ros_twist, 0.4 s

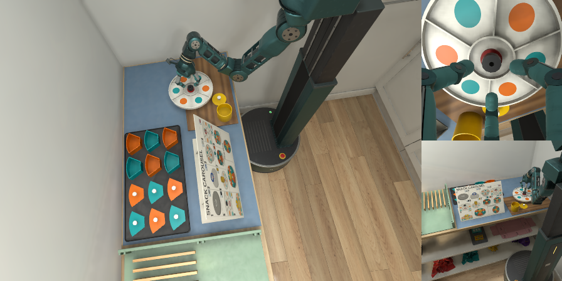R 505 -82 110, 0 0 -100, -88 -48 0, 53, tips 0 -35 152, 30 17 152, -30 17 153. Base. Camera 434 668 1117, 1 -37 -93, -99 14 -6

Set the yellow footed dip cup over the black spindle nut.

twist: {linear: {x: -0.123, y: 0.140, z: 0.000}, angular: {x: 0.00, y: -0.01, z: 0.13}}
gripper: {position: 0.090}
thumb: {thumb_x: 0.000, thumb_y: -0.041, thumb_z: 0.000}
index: {index_x: 0.035, index_y: 0.021, index_z: 0.000}
middle: {middle_x: -0.036, middle_y: 0.023, middle_z: 0.000}
cmd_vel: {linear: {x: 0.000, y: 0.000}, angular: {z: 0.000}}
